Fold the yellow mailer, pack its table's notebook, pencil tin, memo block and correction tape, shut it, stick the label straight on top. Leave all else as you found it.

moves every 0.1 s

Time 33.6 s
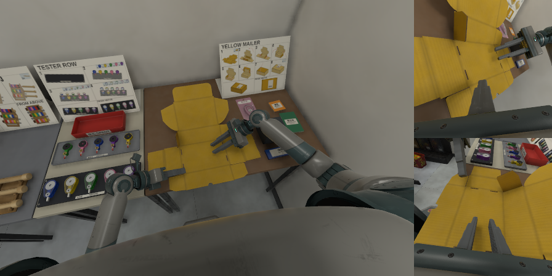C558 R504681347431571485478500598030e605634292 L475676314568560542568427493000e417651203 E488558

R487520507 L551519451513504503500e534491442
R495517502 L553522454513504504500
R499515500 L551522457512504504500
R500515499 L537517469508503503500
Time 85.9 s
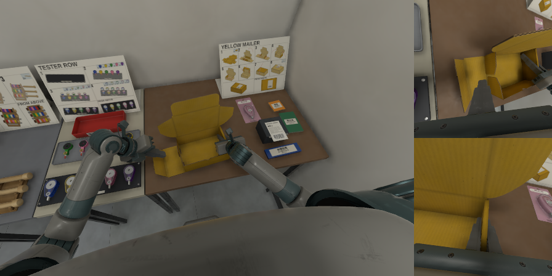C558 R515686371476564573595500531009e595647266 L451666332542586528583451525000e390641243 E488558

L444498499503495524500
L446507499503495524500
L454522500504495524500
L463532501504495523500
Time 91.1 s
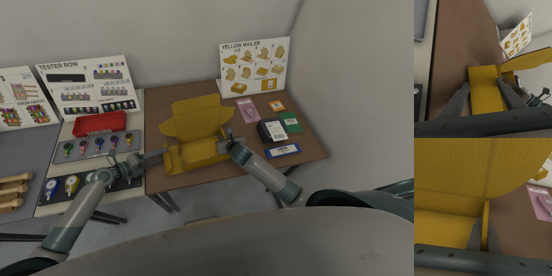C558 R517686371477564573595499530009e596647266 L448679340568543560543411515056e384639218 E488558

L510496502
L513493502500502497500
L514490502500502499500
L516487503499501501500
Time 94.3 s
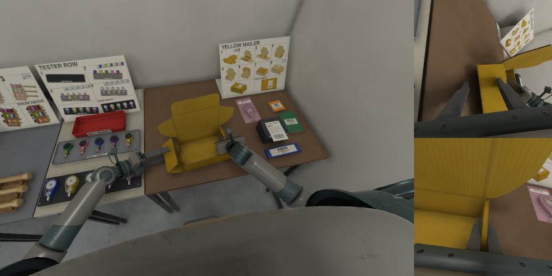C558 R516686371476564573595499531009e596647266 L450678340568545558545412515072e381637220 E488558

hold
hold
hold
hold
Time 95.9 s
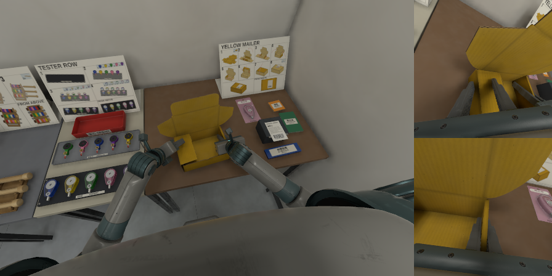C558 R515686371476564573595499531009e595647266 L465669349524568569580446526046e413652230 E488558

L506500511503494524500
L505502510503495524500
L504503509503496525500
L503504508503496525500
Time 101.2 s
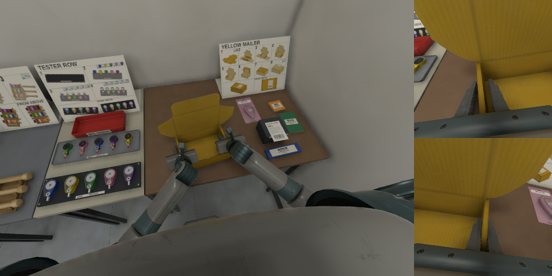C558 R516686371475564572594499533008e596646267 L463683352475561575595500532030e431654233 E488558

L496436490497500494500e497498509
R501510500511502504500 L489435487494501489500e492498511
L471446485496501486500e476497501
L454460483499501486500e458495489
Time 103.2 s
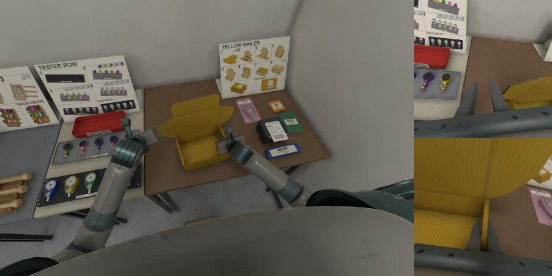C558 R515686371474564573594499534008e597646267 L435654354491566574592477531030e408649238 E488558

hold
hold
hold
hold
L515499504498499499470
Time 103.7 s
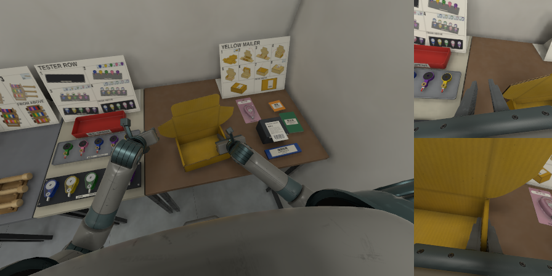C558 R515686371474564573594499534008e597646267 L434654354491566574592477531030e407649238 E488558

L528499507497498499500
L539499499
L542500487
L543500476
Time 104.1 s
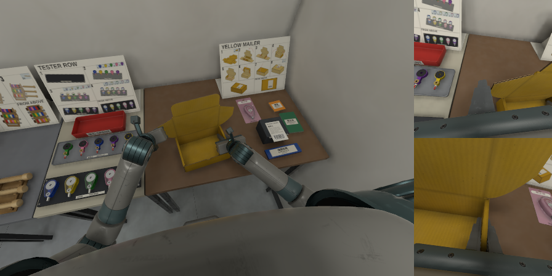C558 R515686371474564573594499534009e597646266 L443654354491568572592478533000e415651241 E488558

L543500471499501499500
R501511500 L547499474498502493500e528507488
L545498480497502488500e525505492
L542493489496503482500
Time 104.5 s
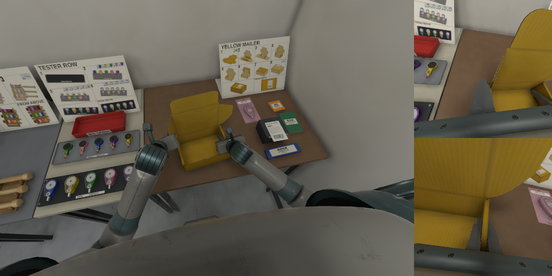C558 R515686371474564573594500533009e596646267 L457653346494570571591474533000e424653238 E488558

L538489498495504479500
L534486509495506477500
L530486518495507477500
L524489527494508477500
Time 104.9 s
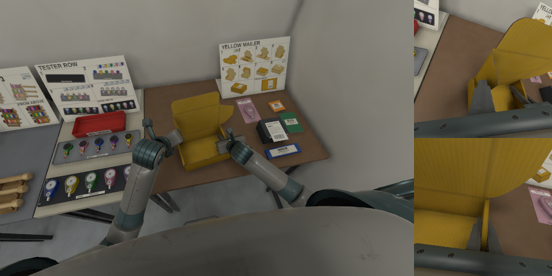C558 R515686371475564573594500533009e597646267 L468650348514572567584456530000e429653242 E488558

R502511500510502503500 L519493534494508477500
L514497537496508479500
L509501538497507481500
L504504537498505484500
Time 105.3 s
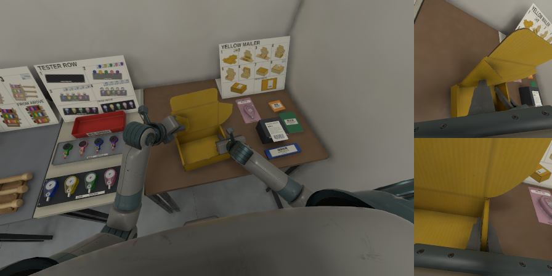C558 R515686371474564573594500533009e597646266 L473649358536570561575439526000e429651251 E488558

L501506535499504487500
L499505525499503491500
L499504512
L500500492500501497500
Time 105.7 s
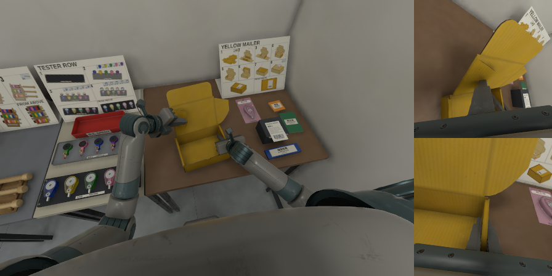C558 R515686371474564573594499534009e596646266 L473651367547567558568431524000e427649256 E488558

L501498474500501497500
L502496461499502496500
L500496455499503496500
L493496456499503496500
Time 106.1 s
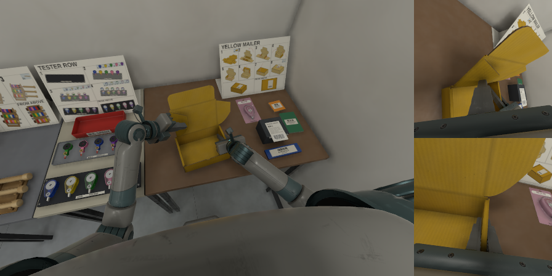C558 R515686371474564573594499534009e597646266 L473650358550565557566428524000e426651249 E488558

L484496460
L470496470497504498500
L461495478494506498500
L457495479490510499500
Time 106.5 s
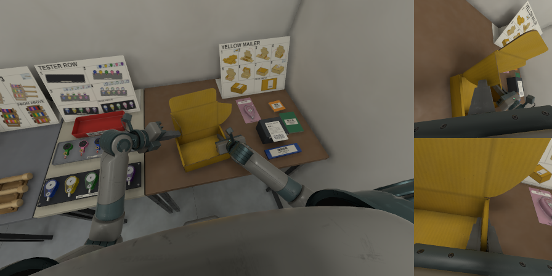C558 R515686371474564573594499534008e597646267 L466648348554565554564427523000e418651242 E488558

R503511501 L461494477488511500500
L473494480491509500500
L486496487494506500500
hold
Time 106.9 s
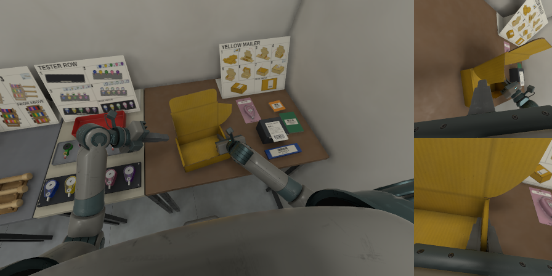C558 R515686371474564572594499534008e597646266 L457647341559569542566429524000e406648244 E488558

hold
hold
hold
R501502500510501504521 L508512488500498508540
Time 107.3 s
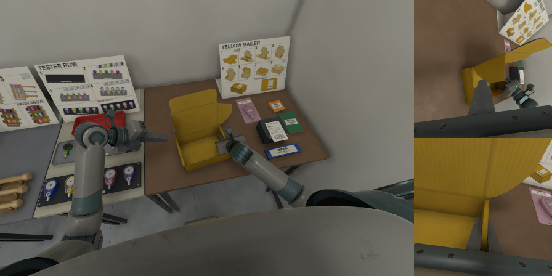C558 R515686371474564572594499534008e597646266 L456647341560569540566429524000e405647245 E488558

R500490499509500504500 L516524477499496516500
R502470494506500502500e509498493 L522533473499495522500
R505449489501500502500 L524534477500494524500
R512434489494500503500 L522533487501494525500
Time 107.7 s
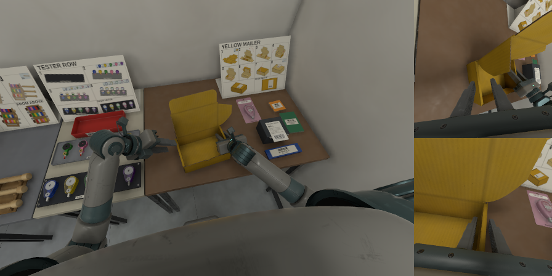C558 R516680369474562574594500534029e599645265 L462655334544580541577443528040e410649240 E488558

R520434492488499506500 L519533496501494525500
R534446503488499509500 L514533503501495525500
R547459514490498511500 L511534507500496525500
R554470526493499511500 L507534507500497526500
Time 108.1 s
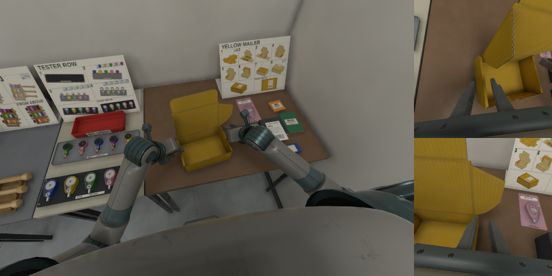C558 R524663369468568566594511534029e611637274 L467666334519588544588465532040e418651242 E488558

R551475536494499511500 L505534507499498526500
R531481549496499508500 L502535506497499526500
R510486557 L499534506496500524500
R497492547 L497525504497500517500
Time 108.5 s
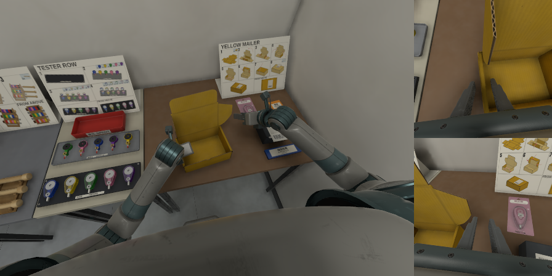C558 R536656383461568562592522534029e621627283 L467677337493591541594491534040e424651248 E488558

R494495528 L497515502498500510500
hold
hold
hold
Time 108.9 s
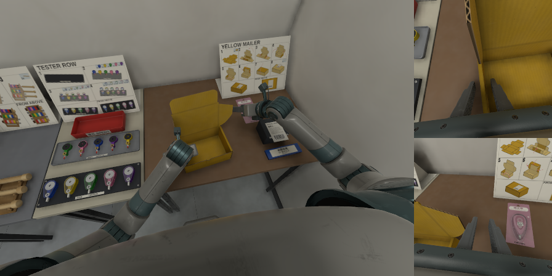C558 R535655389461569561591522534029e619626287 L467681337485591540594500534040e426651250 E488558

hold
R499500500
hold
L498500499
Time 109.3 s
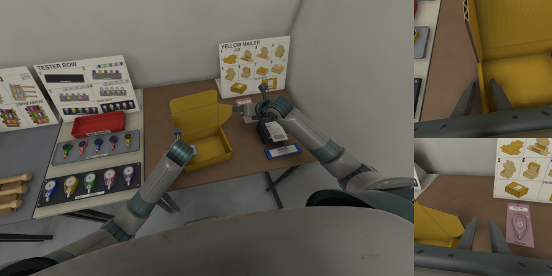C558 R535656390461568561591522534029e619626288 L467681337485591540594500534040e426651250 E488558

R499500499 L497499498
hold
hold
hold
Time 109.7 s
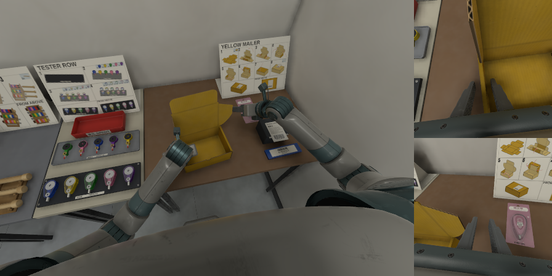C558 R535656390461568561591522534029e618626288 L467681337485591540594500534040e426651250 E488558

R499499499
hold
hold
R485497496500501500470 L499500499500500500460
R473496492499502500500
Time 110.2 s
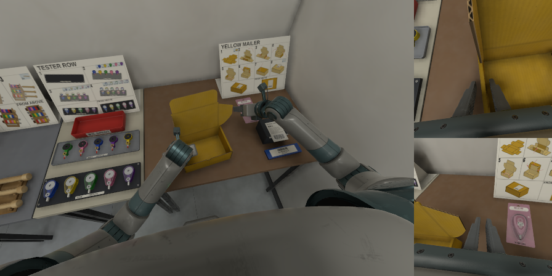C558 R533656389461569561592522534000e618627288 L467681337485591540594500534019e426651250 E488558

R469494479
R474493465
R481493454499500501500
R483492450498499502500
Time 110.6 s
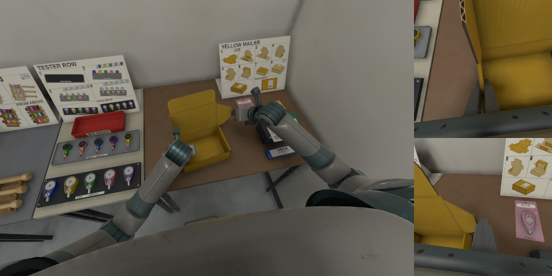C558 R526654380462569562592522532000e613631286 L466681337484591539593501536009e426651250 E488558

R478491450493498506500
R473489455488497510500
R468487468484496513500
R465485481481494515500
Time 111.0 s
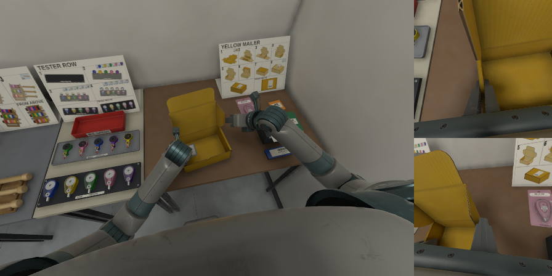C558 R518651368454572552588535531000e612633283 L467681337486591540594499535009e426651250 E488558

R462486495480493515500
R462490505480492516500
R461495513481492516500
R461500519482492516500
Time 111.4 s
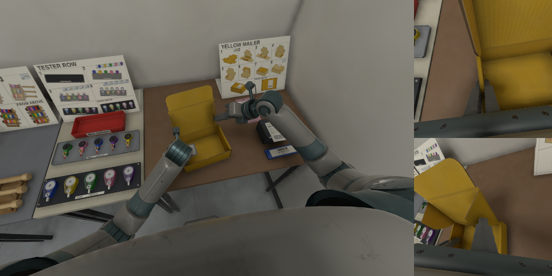C558 R507649369438572532579555528000e607632292 L466681337485591540593500536009e426651249 E488558

R464504522483492515500
R469507523486493513500
R478506517491495509500
R489503507495497505500
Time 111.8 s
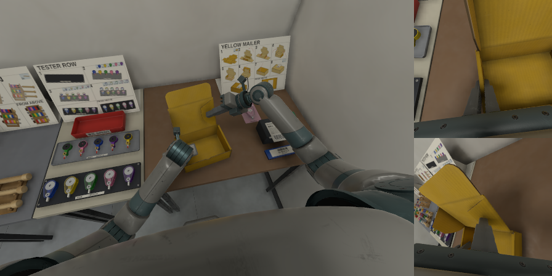C558 R498650375428567518569568524000e599631301 L467681337485591539593500536009e426651250 E488558

R503499492497498503500
R514496478497498503500
R522494469496497503500
R527493467496497503500
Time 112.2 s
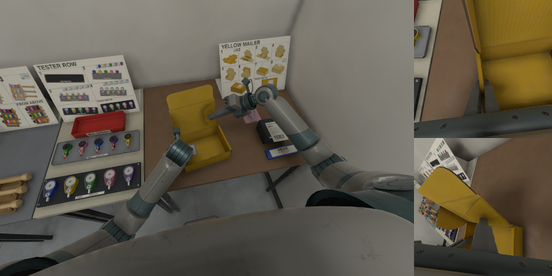C558 R502649370425565513566572523000e603631299 L467681337485591539594500535009e426651250 E488558

R532493472
R537494481498498501500
R541496495496496499500
R544496505494493498500
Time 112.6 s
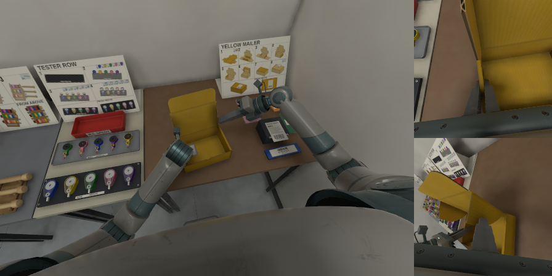C558 R514648365424565508565573523000e613628293 L467681337485591540594500534009e426651250 E488558

R545495506492490496500
R544494502491489494500
R532494498493491494500
R518496496
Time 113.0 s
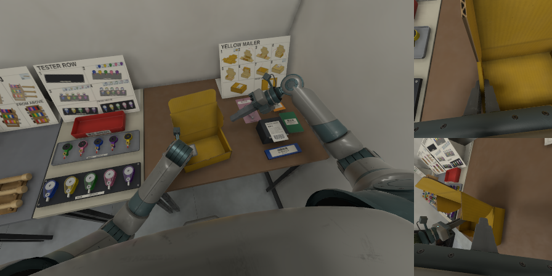C558 R526647366427569495566571523000e618620298 L467681337485591540594500534009e426651249 E488558

hold
hold
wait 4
R499498498
hold
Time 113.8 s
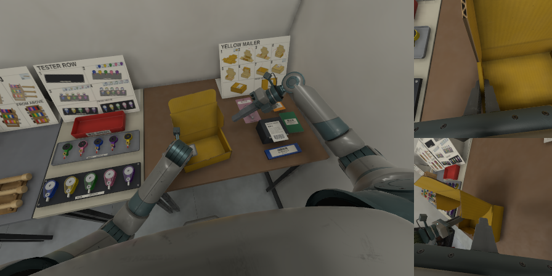C558 R527647366428570493567571523000e619619300 L467681337485591540594500534009e426651249 E488558

hold
hold
R521503505502502495540 L499499499500500500531
R542507512505503491540 L499496498501500499500
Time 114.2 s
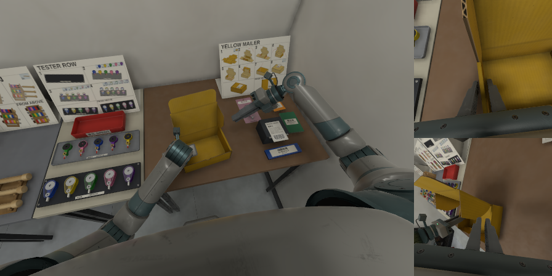C558 R530647366430571494568569523025e620618299 L467681337485591540594500534038e426651249 E488558

R560510517506504487540 L500481496502500493500
R567511519507505486540 L500464493502500485500
R569511519507505485540 L496454492502500479500
R569511520508505485533 L490454491502501476500
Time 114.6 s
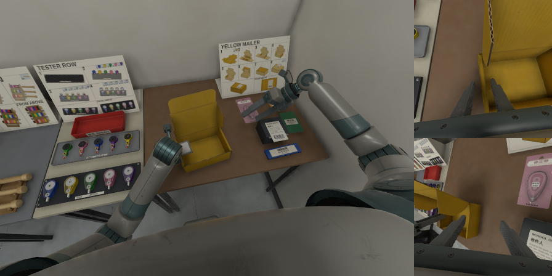C558 R550651373441580503579557524104e628611297 L466671335499591541593485534040e424651248 E488558

R569511520507505485500 L482465491501502476500
R569511521507505485500 L474476491501503476500e465497476
R569511520507505485500 L467488491501505476500e457495469
R570511520507505485500 L462497492501506476500e453493464
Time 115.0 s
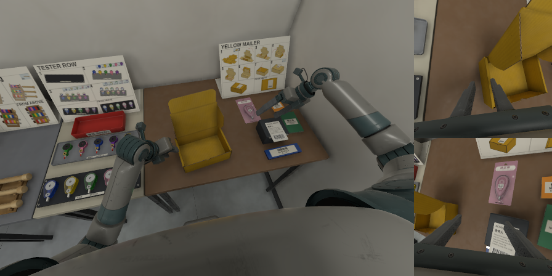C558 R572655380454588512587542524111e635604294 L459664333524588542587462531040e415651241 E488558

R570511520508505484500 L462502498501506476500e457492467
R570511520507505484500 L466505506501506476500e464491477
R569511520507505485500 L473506519501506476500e474492492
R569513521507506485500 L480508529501506475500e483493507
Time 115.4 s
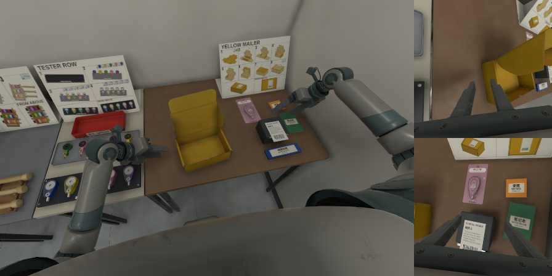C558 R594659387469593521594526522111e641599292 L449666335548578539577440525040e403648232 E488558

R567519520508506484500 L484508537501506475500e491494520
R562527519508506483500 L488508541501506475500
R550541516508505483500 L489509543502506476500
R537550512508505485500 L490509544502506476500
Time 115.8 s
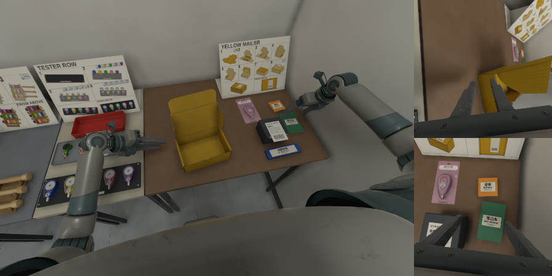C558 R611666392485594529598510518111e642598290 L446669346568564536562424520040e400646239 E488558

R521542507506504489500 L490509544501506476500
R510525503 L490508543501505477500
L493505531501504484500
R500502499 L496503517501502491500
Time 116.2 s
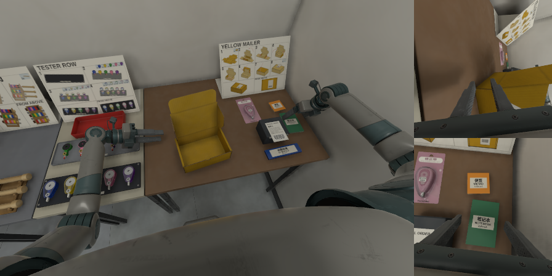C558 R616677394494594534599500515111e640602289 L443672360584544531541410515040e402643254 E488558

R500500498500500499500
hold
hold
hold
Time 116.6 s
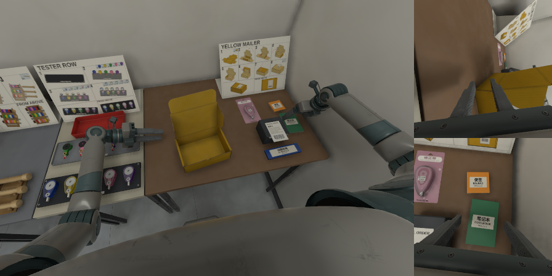C558 R616677394495594534599500515111e640602289 L442672361585542531540409514040e402642256 E488558

R501514500
R502527501
R502532500
R501527500
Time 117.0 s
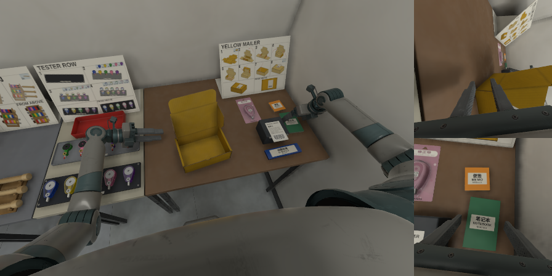C558 R617685395495594534599500515111e638605289 L442672361585543532540410515040e402642256 E488558

R500516499
hold
hold
hold
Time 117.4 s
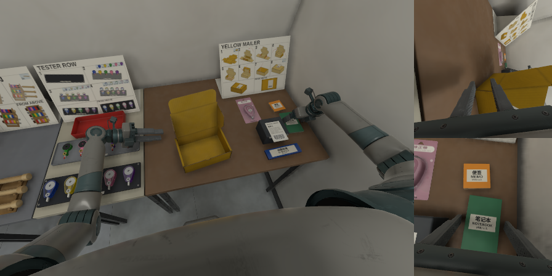C558 R617688395495594534599500515111e636607289 L442672361585543532540410515040e402643256 E488558

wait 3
R500498499
hold
hold
R500498499500500500496
hold
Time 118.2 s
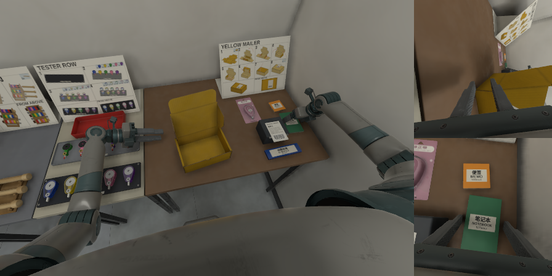C558 R617688395495594534599500515107e636607289 L442672361585543532540410515040e402643256 E488558

R499498499500500500496
hold
R499498499500500500496
hold
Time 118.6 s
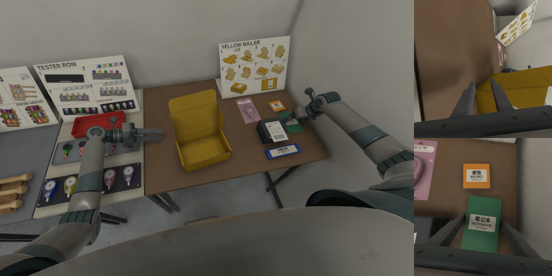C558 R617688395495594534599500515099e636607289 L442672361585543532540410515040e402642256 E488558

R500499499500500500496
hold
R499499499501500500496
R499498499
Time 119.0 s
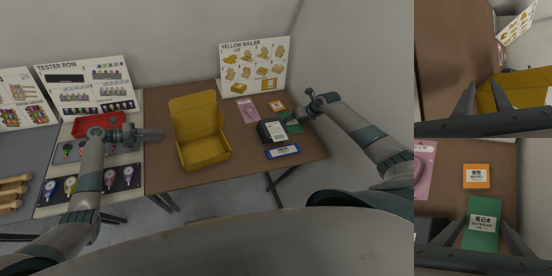C558 R618688395495594534599500515091e636607290 L442672361585543532540410515040e402642256 E488558

R499498499500500500496
R500498499500500500500
R499498499500500500496
hold
R499498499500500500496
R500498499500500500505
hold
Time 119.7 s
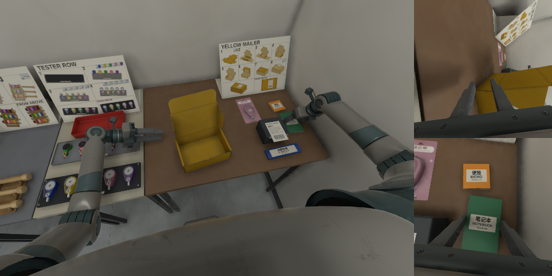C558 R617688395495594534599500515089e636607289 L442672361585543532540410515040e402643256 E488558

hold
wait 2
R499486498
R499465498
R498444498
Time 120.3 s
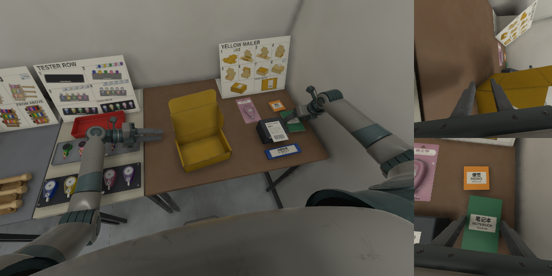C558 R617683394495594534599500515089e637606289 L442672361585543532540410515040e402642256 E488558

R496431497
R486436493500496500500
R471452486500488500500
R455470479500481500500
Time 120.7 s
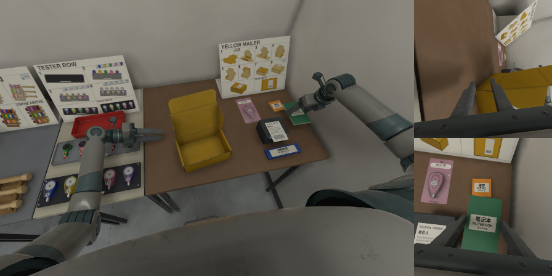C558 R613665393493594534598500521089e643597289 L442672361585543532540410515040e402642256 E488558

R444482474500477500500
R439489471500475500500
R437492468500475501500
R437495465499474501500
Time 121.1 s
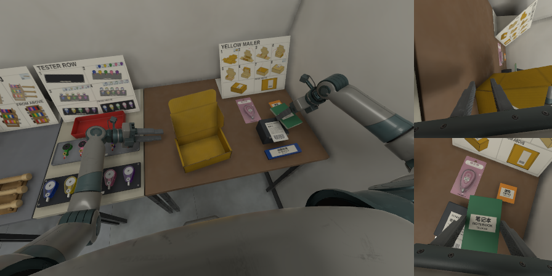C558 R594661384485594531589499545089e644595288 L442672361585543532540410515040e402642256 E488558

R439496461499475501500
R441498458499474500500
R442498456500475500500e496509498
R443499456500474501500e494511500
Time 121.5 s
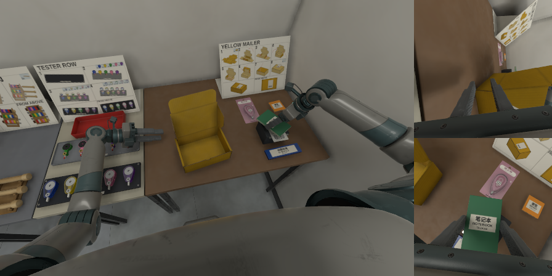C558 R576661372477594526574499568089e644597287 L442672361585543532540410515040e402642256 E488558

R443499455500475501500
R444499456500474501500
R444499455500475500500
R443499456500474500500
